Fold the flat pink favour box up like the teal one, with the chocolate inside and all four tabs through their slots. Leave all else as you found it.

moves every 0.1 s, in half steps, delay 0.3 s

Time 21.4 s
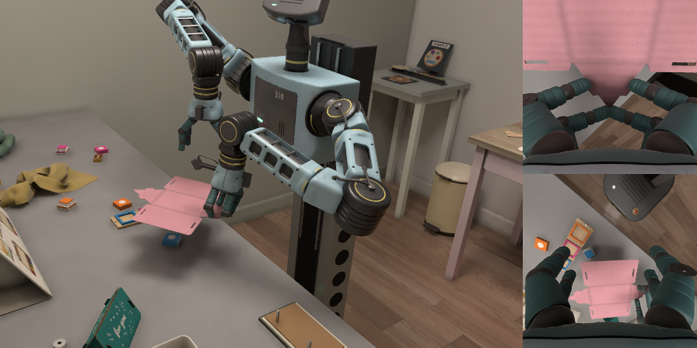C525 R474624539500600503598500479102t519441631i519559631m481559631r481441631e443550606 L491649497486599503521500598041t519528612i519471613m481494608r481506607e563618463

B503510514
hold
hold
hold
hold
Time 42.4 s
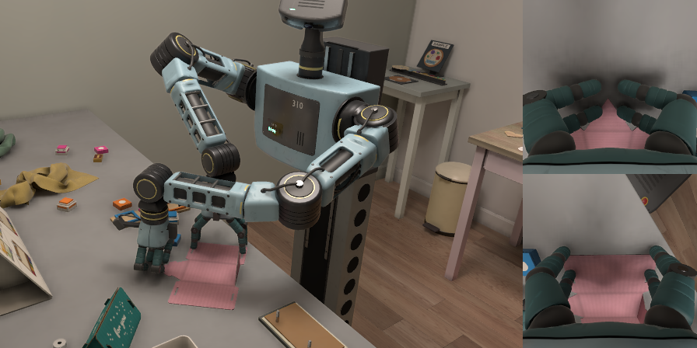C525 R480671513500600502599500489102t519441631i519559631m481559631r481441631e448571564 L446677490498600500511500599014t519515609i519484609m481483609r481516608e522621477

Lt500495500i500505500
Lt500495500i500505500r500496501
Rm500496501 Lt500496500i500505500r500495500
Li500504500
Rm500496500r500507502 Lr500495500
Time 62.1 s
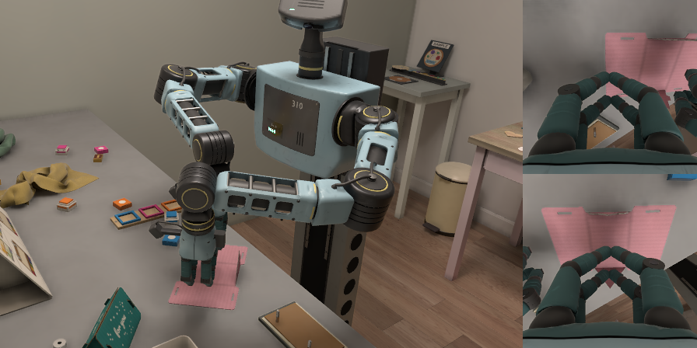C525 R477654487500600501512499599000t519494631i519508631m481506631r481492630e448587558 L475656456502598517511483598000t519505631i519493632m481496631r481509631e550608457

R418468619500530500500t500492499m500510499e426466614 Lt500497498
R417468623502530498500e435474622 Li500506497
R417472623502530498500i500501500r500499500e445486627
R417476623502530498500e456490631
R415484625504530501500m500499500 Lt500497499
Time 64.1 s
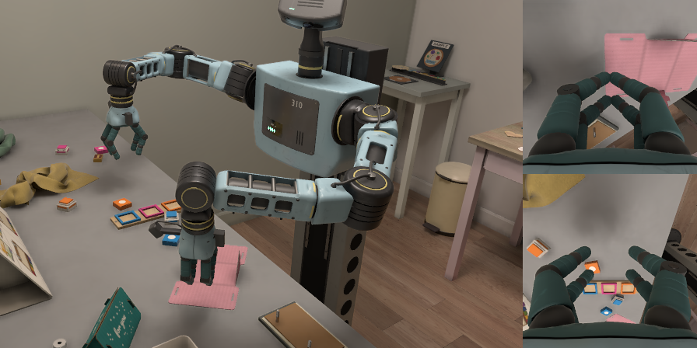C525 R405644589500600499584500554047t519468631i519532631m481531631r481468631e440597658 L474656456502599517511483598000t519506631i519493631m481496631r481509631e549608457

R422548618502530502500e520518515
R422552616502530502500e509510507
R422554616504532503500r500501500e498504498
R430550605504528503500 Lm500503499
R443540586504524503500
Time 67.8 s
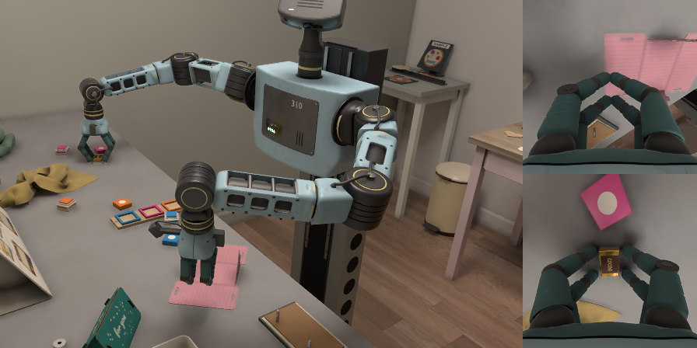C525 R373671635501600500599499511029t519477631i519522631m481523631r481477631e443601661 L474656456502599517511483598000t519506630i519493631m481496631r481509631e549608457

Rt500499500i500499500m500495500r500504500 Li500503498
Rt500502499i500496498m500496499r500503499
Rt500503499i500495498r500504499
hold
hold
R502492500
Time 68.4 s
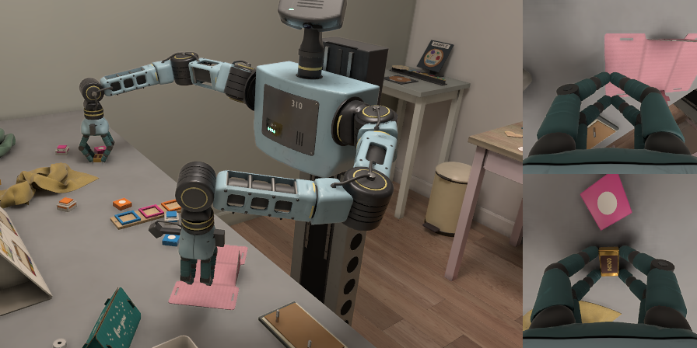C525 R373671635501600500599499511024t519479631i519518631m481519631r481480631e443601661 L474656456502599517511483598000t519506630i519493631m481496631r481509631e549608457

R502482500
R502466500
R504456501
R504464499
hold
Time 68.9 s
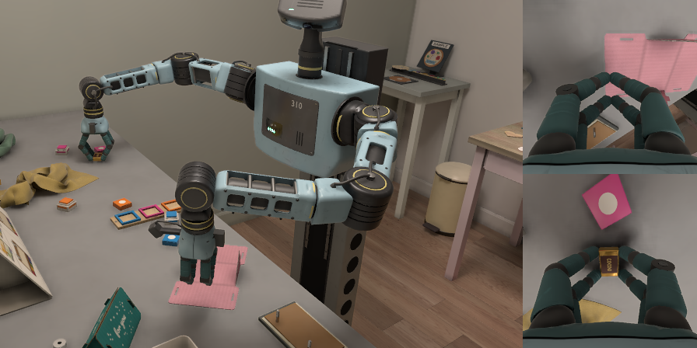C525 R372667635500600500599500511023t519479631i519518631m481519631r481480631e443601662 L474656457502599517511483598000t519506630i519493631m481496631r481509631e549608457

hold
R502498500
hold
R504496501
R504484499
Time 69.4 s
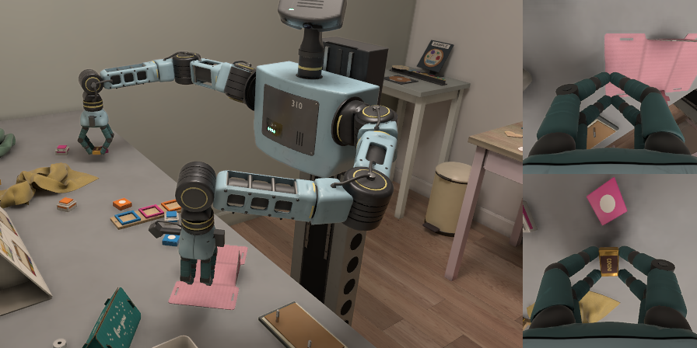C525 R373664635501600500599499511023t519479631i519518631m481519631r481480631e444601662 L474656456502599517511483598000t519506630i519493631m481496631r481509631e549608457

R507470493 Li500504499
R525454465500492500500
R548446432500482500500
R569446405500474500500
R578448394500470500500
R581452389500470500500
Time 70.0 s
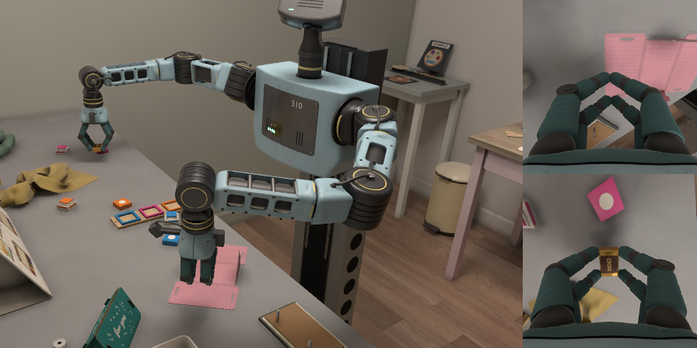C525 R376657629500600500599500516023t519479631i519518631m481519631r481480631e445601663 L474656457502599517511483598000t519506630i519493631m481496631r481509631e549608457

R581454389500470498500
R584460387498470498500
R586466385498470498500
R586474383498468498500
R586482381498468498500e457470451
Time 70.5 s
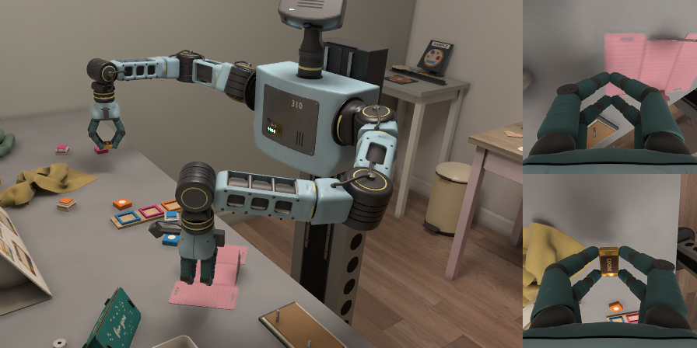C525 R391648608499600501594500535023t519479631i519518631m481519631r481480631e444600662 L474656456502599517511483598000t519506630i519493631m481496631r481509631e549608457

R586490381498468498500e452462442 Le498496500
R586496381498470498500e451456432
R586498381498470498500e451452422
R588498384498470498500
R588498382498470498500
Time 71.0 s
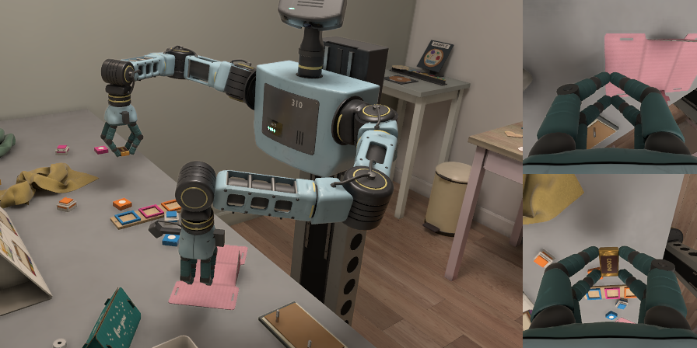C525 R411643579499600501581500559023t519479631i519518631m481519631r481480631e435593652 L474656456502599517511483598000t519506630i519493631m481496631r481509631e549608457

R588500382498470498500
R588502382498470498500
R586500381498470500500e479464369
R586500381498470500500e490468365
R586500381498470498500e500474363
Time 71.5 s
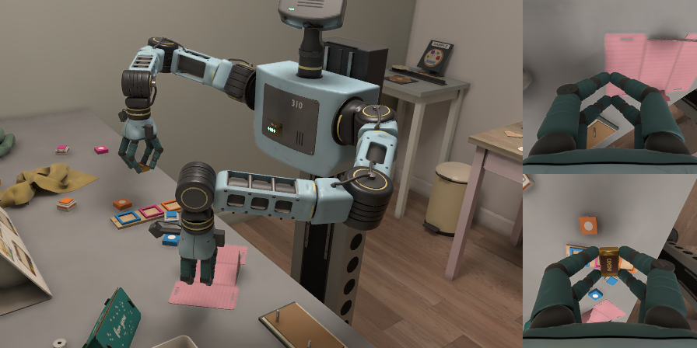C525 R428643556500600501567499574023t519479631i519518631m481519631r481480631e425583629 L474656456502599517511483598000t519506630i519493631m481496631r481509631e549608457

R588506382498468498500e510486362
R588510382496468497500e520496365
R588514382496470499500e532504363
R586518383496470499500e542512369
R586524385498470500500e551518374 Li500503498
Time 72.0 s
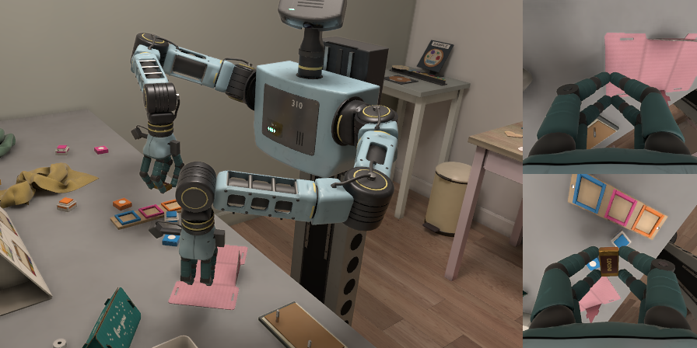C525 R447644530500600502548498588023t519479631i519518631m481519631r481480631e426578598 L474656456502599517511483598000t519506630i519493631m481496631r481509631e550608457

R584528385498470498500e563526376
R584532385496470497500
R583530389496470499500
R571526405496474499500
R555520429496480499500
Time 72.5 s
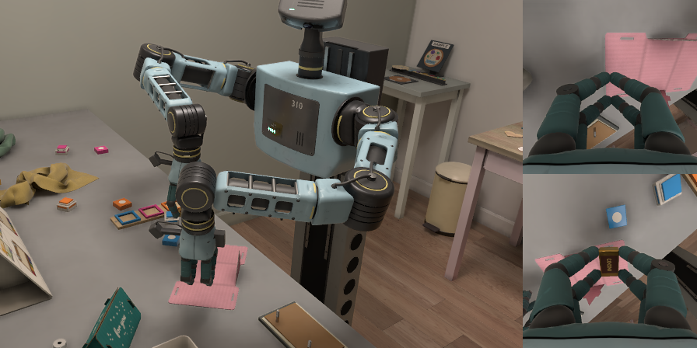C525 R465649503500600502527498596023t519479631i519518631m481519631r481480631e438582570 L475656456502599517511483598000t519506630i519493631m481496631r481509631e550608457

R532512458
hold
R505500497498498500500
hold
hold
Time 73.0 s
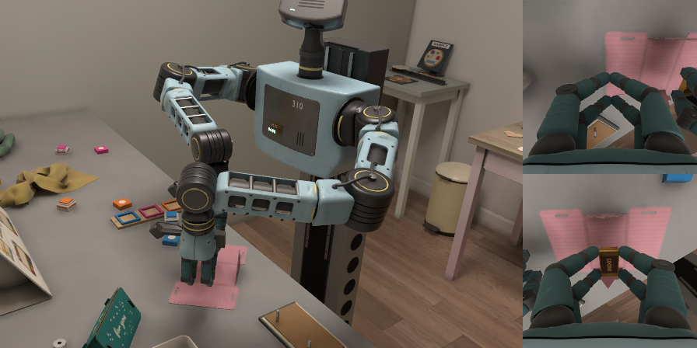C525 R478654486500600501511499599023t519479631i519518631m481519631r481480631e450587557 L475656456502599517511483598000t519506630i519493630m481496631r481509631e550608457

R500516502
R500534502
R500556502
R500568502 Li500504499
R500564502
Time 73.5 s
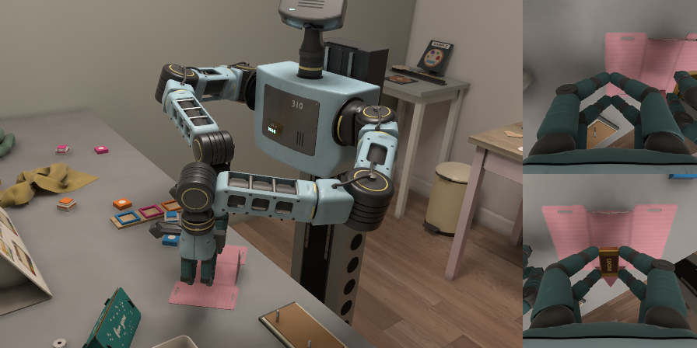C525 R478655486500600501511499599023t519479631i519518631m481519631r481480631e450589556 L475656456502599517511483598000t519506630i519493630m481496631r481509631e550608457

R500552502
R500534502
R499524504
R501512504
hold
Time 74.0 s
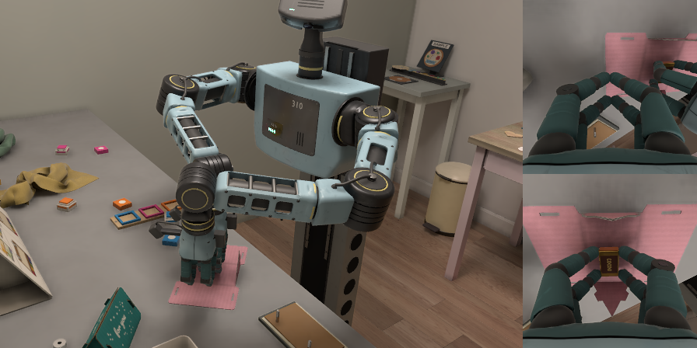C525 R478668486501600501511499599023t519479631i519518631m481519631r481480631e451595555 L475656456502599517511483598000t519506630i519493631m481496631r481509631e550608457

hold
Rt500501500i500497500r500503499
Ri500499500m500499500r500501500
Rt500499500i500501500m500501500r500499500
Rt500497500i500504500m500504500r500497500
Rt500495500i500506500m500506500r500494500
R500500502t500492500i500510500m500509500r500492500
Rt500492500i500510500m500509500r500492500
Rt500493500m500505500r500493500
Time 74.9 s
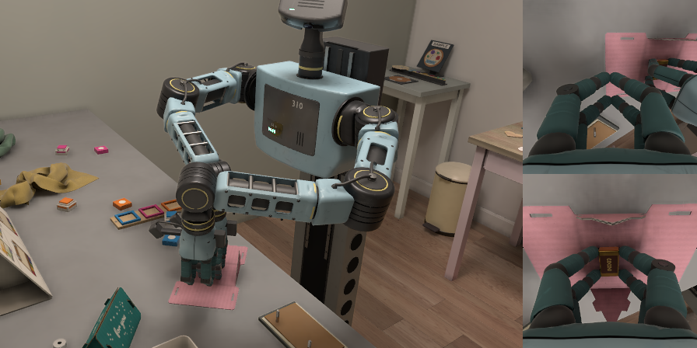C525 R478671486500600501511499599027t519477631i519520631m481521631r481479631e451596555 L475656456502599517511483598000t519506630i519493631m481496631r481509631e550608457

R500498502i500502500m500501500r500495500
R500488502r500498500
R502474502t500503500i500494499m500495499r500505499
R501458504t500504500
R499452504i500499500m500499500r500502500
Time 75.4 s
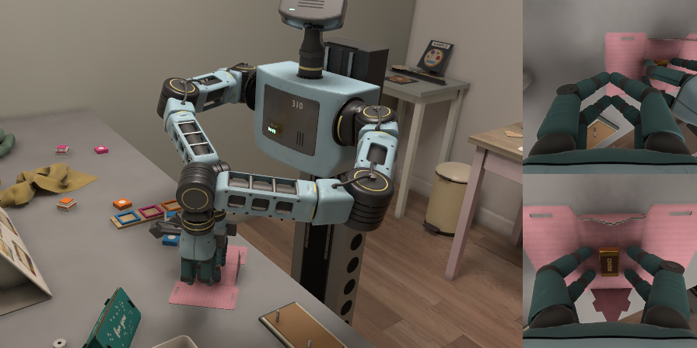C525 R478671486500600501511499599046t519468631i519530631m481529631r481470631e451596555 L475656456502598517511483598000t519506630i519493631m481496631r481509631e550608457

R499464504t500502500i500497500m500497500r500503500
R500480502500498500500i500502501m500502501r500498501
Rm500502500
hold
Ri500502500r500499500
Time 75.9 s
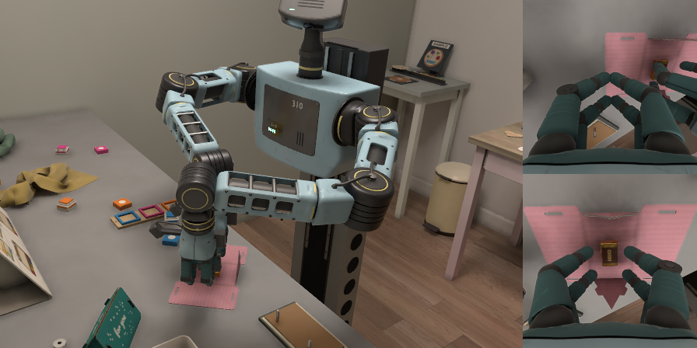C525 R478663486500600501510499599037t519472631i519525631m481525631r481474631e450592556 L475656456502599517511483598000t519506630i519493631m481496631r481509631e550608457

hold
hold
R499500504
R499500506
Lr500497498
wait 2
R501498518498500502500t500505500i500495500m500495500r500505500 L500504502i500504498m500504498r500496498
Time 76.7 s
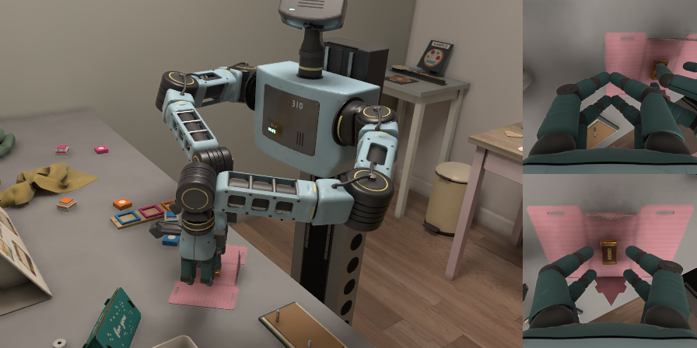C525 R478663486500600501510499600040t519472631i519528631m481528631r481472631e450592556 L475656456502598517511483598000t519506630i519493631m481496631r481509631e550608457

R503498535494500501500 L500508502
R505498559490500501500i500495500 L501516504r500496499
R507498576488500500500t500504500i500495500m500495500r500505500 L501520504
R509498586488500500500t500504500i500495500m500495500r500505500 L502524502
R509500590488500500500t500504500i500495500 L500524502
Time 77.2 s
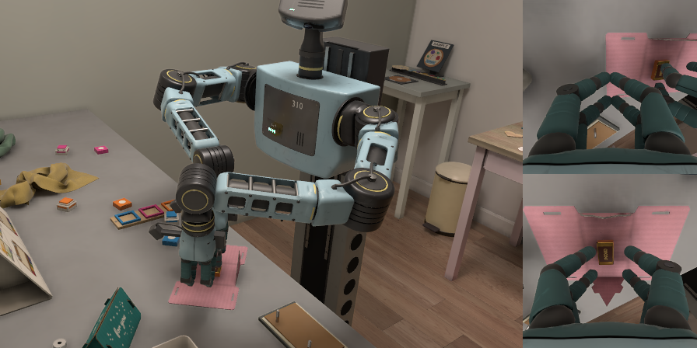C525 R478663489500600498510502600032t519476631i519524631m481524631r481476631e446590560 L474657456502598517511483598000t519506630i519494631m481496630r481509630e550609457

R509504590488500500500t500504500i500495500m500495500r500505500 L500526500
R509508586488500500500t500504500i500495500m500495500r500505500 L500526502
R509516574490500501500t500504500i500495500 L502526502
R508524558494500501500t500504500i500495500m500495500r500505500e481496530 L502524502
R505526535496500501500t500504500i500495500m500495500r500505500e492500513 L502520500
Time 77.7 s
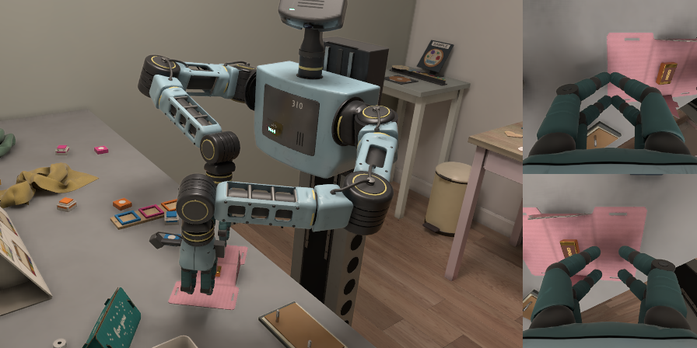C525 R480663508499599488510512599020t519482631i519518631m481518631r481482631e435584573 L475663456502598517511483598000t519506630i519494631m481496630r481509631e550611457

R502522516t500504500i500495500 L502516500500498500500
R499514506t500504500i500495500m500495500r500505500
R500506502t500504500i500495500m500495500r500505500
Rt500504500i500495500m500495500
Rt500504500i500495500m500495500r500505500 Lm500503498
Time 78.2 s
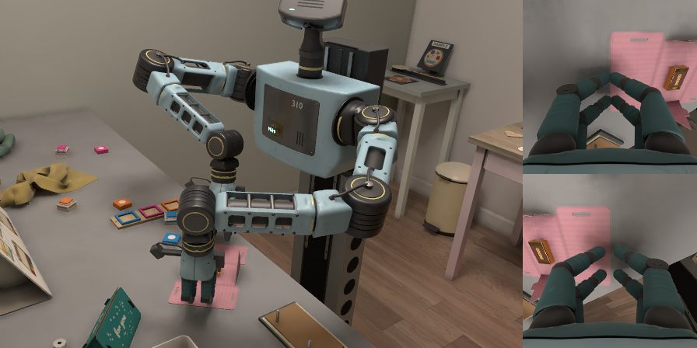C525 R481668517498599483510517598006t519488631i519510631m481511631r481489631e432584577 L475668456502598517510483598000t519506630i519494631m481496630r481509631e550613458

Rt500504500m500496500r500504500
R502500502t500501500i500498499m500498499r500501499 L500500502i500503498
R502508502t500504498i500492496m500493497r500507497 L499508504500502500500m500503499
R502516502t500504498i500493497r500506497 L501516506
R500518500m500494498 L501518506
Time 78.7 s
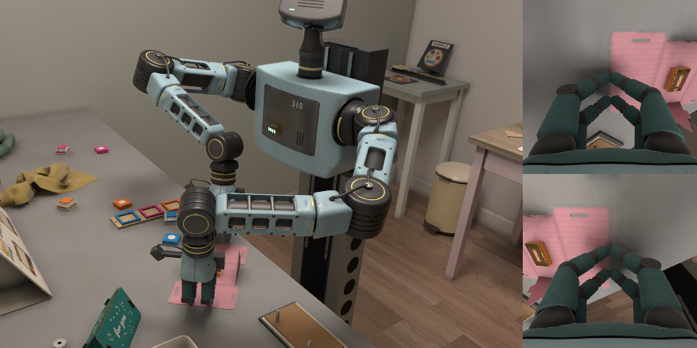C525 R481668517498599483510517598000t519492631i519506632m481507632r481493632e432585577 L475668456501598517510483598000t519506630i519493631m481496630r481509631e550613458

R499516496r500506498 L501514506
R499510494 L501508508
R499506492 L502502512
R500506488 L502500514
R498506486502500500500t500503499m500495498r500505498 L502500514498500500500
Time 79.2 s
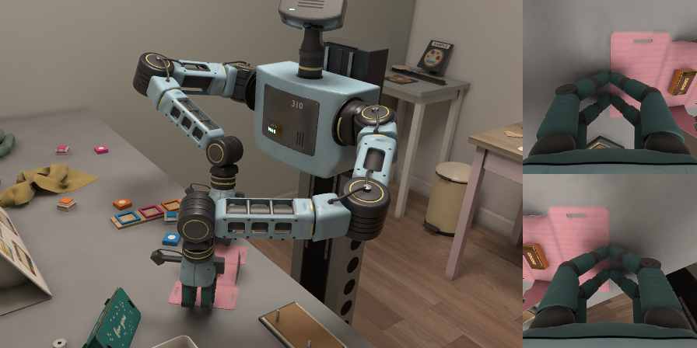C525 R481671516498599483510517598000t519493631i519505631m481506631r481493631e433586576 L475671457502598517511483598000t519506630i519493630m481495630r481508631e550614458

R498502488508500499500i500495498 L502496512492500501500i500504499m500504498
R498498488514500498500m500495498 L500492512486500502500m500506498
R498496488525500498500t500502499 L500490512475500504500t500498499
R498494488531500497500 L502490512469500503500t500496499i500508497m500511496r500496498
R499490492529500496500t500502499i500492497r500504498 L502488512469500503500t500492496i500514493m500517492r500490495
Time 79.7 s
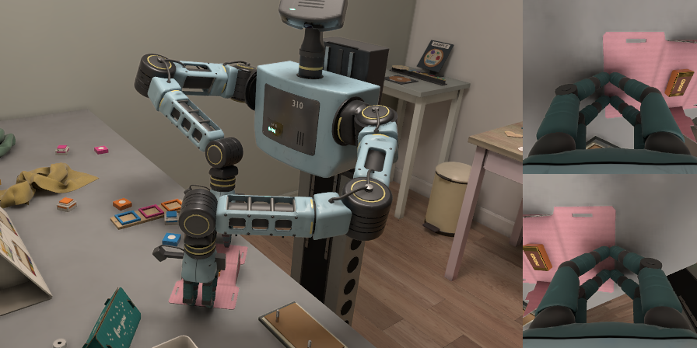C525 R480671514499599488510512599000t519494631i519507632m481507632r481494631e434587573 L475671459501599513511487599000t519506630i519492631m481492632r481507630e551614458

R503486494525500498500 L502484512473500502500t500498499i500505498m500510496r500499499
R503484496514500498500 L502484512484500502500i500504498
R501482496 L501482510
R501476496496500499500i500491497 L501478510504500499500
R499468494488500500500 L501470510512500498500t500498499r500499500
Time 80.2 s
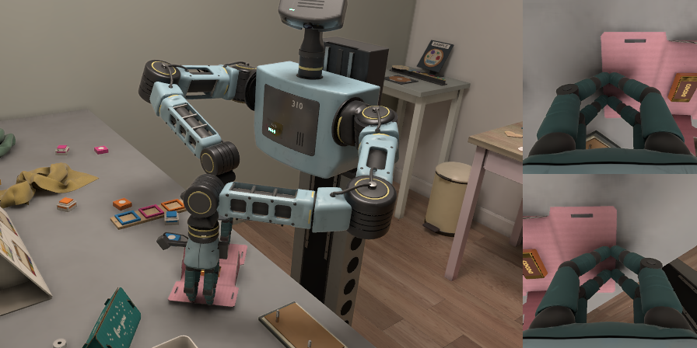C525 R480668513501600509510491599000t519494630i519508632m481508632r481495631e438589567 L475668460499600491511509599000t519506630i519493631m481491633r481505629e552612457

R499464490482500501500 L502464514518500499500i500504498m500511496
R498460486477500503500t500506498i500485493m500487494r500509496 L503462519523500497500
R497460479475500502500t500509495i500479489m500481490r500515492 L503460523525500498500
R498460473471500504500t500508496i500481490m500483491r500513493 L504462527529500496500r500499500
R497464467467500503500t500501500i500491496m500493497r500502499 L503464533533500497500
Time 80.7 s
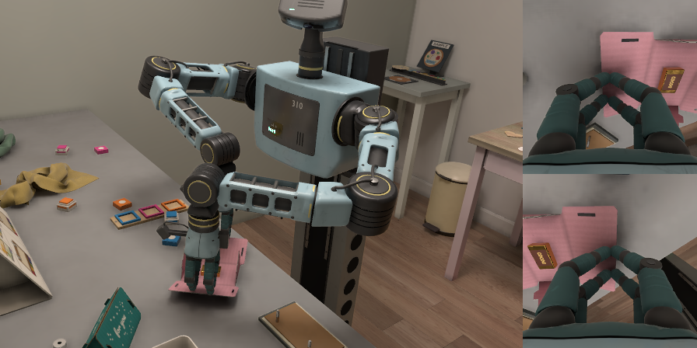C525 R480662511500600501510499599000t519495630i519508633m481508632r481495630e437585570 L475662462500600500511500599000t519506630i519493630m481490633r481505629e552610457

R496468461463500505500t500499500m500494497 L505470537537500495500i500503498
R494474457459498504500t500499500r500501499 L506476543541500496500
R496484459461498504500e491486519 L504486539539500494500t500499500i500503499
R498500488469498502500t500501500i500492497e491490521 L502502510531498497500m500508497
R503512521482500501500m500497499e486494526 L499514478519498497500
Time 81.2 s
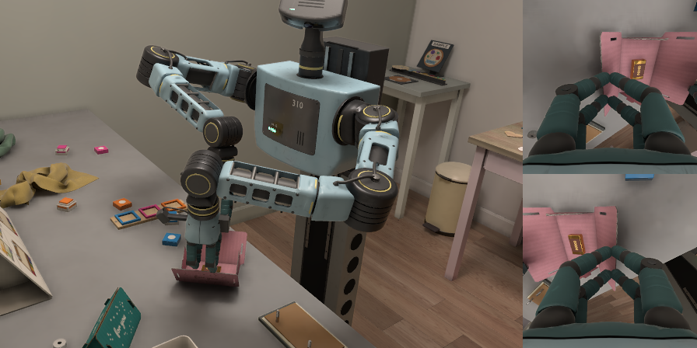C525 R479653503497596473510527596000t519494630i519507632m481506631r481494631e435580575 L476652470503596526511473596000t519506630i519493630m481494631r481506630e551609457

R505524547 L496524457t500499499
R506532553t500502499 L495530451504500501500m500503499r500495498
R506532553496500501500 L497530451504500501500m500503499
R505526549492500501500r500504498 L497528453508500501500
R505520545492500501500i500495497 L496520459508500499500
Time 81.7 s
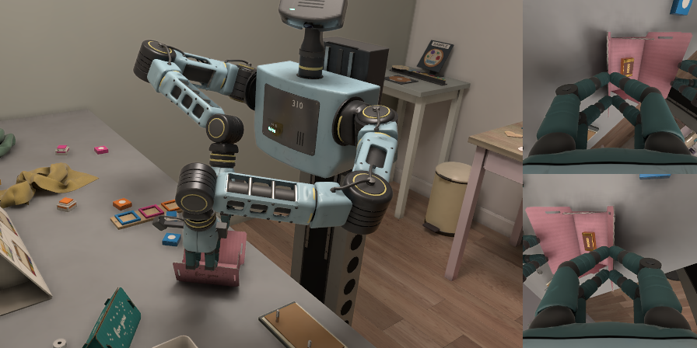C525 R480655508496593463509537592000t519493631i519506631m481505630r481493631e432579580 L476655465504593537510463592000t519507630i519493630m481497630r481509631e548611458

R506516539494500499500 L497518467
R506526529496500499500 L499524480502500500500
R502532512i500495498 L501530494i500504498
R498512486 L503510521r500496498
R496484461t500501499 L505482545
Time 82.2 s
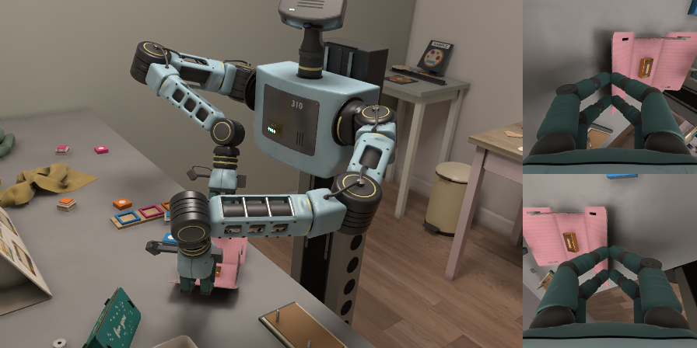C525 R481661516496591458509542590000t519493630i519506631m481506630r481493631e429581585 L475661457505591542510458590000t519507630i519493630m481496631r481509631e545612459

R494468443t500502499i500491496m500493497r500505498e518486472 L509470562t500498500m500504498
R494476432t500504498i500484492m500486493r500509496e519488468 L510478570502500498500t500496499i500510496m500512494r500494498
R493492428492500501500t500505498i500480490m500481491r500511495 L508498568510500498500t500493498i500518492m500518490r500490496
R492508430482500501500 L507514564521502495500i500519491m500519490
R492514442477500503500t500506498 L505520551523502495500t500492497m500519490
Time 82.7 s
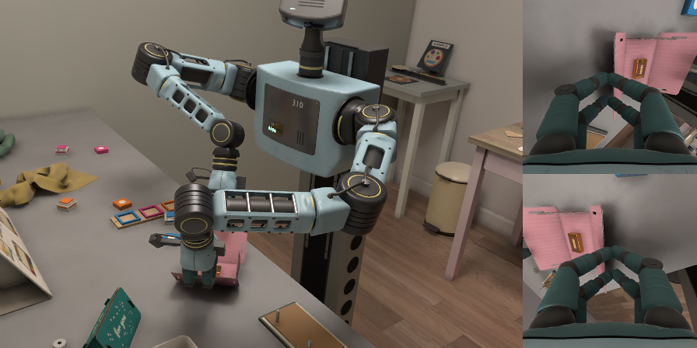C525 R480658510496591458509542590000t519498627i519508632m481509631r481498627e431580582 L475657465503591541510459591000t519502628i519491631m481492632r481503627e548612458

R497506463477500503500t500507497r500512495 L506506543521500497500i500518491r500489495
R499504478481500503500 L507502537518500499500i500518492
R501502482482500501500t500508497m500481491 L506502529518500499500
R499504482482500501500 L503504521518500499500t500490496
R498506484484500502500 L502506516516500498500i500519491
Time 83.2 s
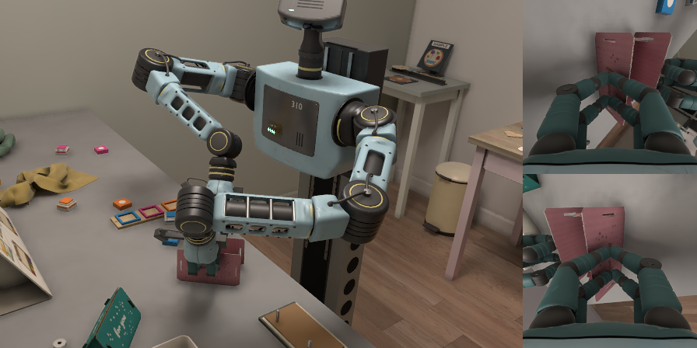C525 R479660497494583445509555583000t519495629i519506631m481508632r481498629e432584577 L477659476506583555509444583000t519504630i519493631m481494632r481504628e549616459

Rt500502500i500491496m500490496r500503499 L502504512t500493497i500514493m500514493r500493497
R500502498494500501500t500499500i500494497m500494497r500501500 Lt500499499i500506497m500506497r500501500
Rt500499500r500500499
Ri500494497r500501499 Lt500499499i500506497r500501500
Rm500494497 Lr500499500
